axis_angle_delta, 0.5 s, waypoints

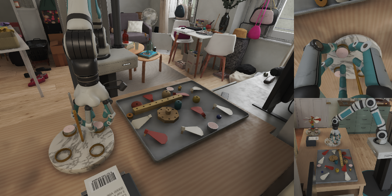R 536 -173 65, 0 0 -100, 38 -93 0, 56, tips 0 -37 146, 34 -11 146, 21 28 146, -21 28 146, -34 -11 147. Base. Camera 959 -258 431, -68 47 -56, 55 83 3

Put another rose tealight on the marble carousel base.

position: -2.2 9.4 4.4; rotation: -0.01 0.00 -1.00 16.1; thumb: 0.0 0.1 0.0; index: -0.1 0.0 0.0; middle: -0.1 0.0 0.0; ring: 0.0 0.0 0.0; little: -0.1 0.0 -0.1
base: 0.0 0.0 0.0
